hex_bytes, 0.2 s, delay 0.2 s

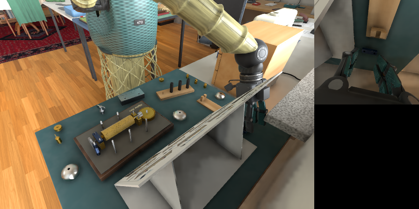R 322 424 396, 20 91 -35, 86 1 50, 52. Base. Camera 470, 0 65 76, 100 1 0

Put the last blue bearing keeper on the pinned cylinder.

80E80B831800800800883800800800
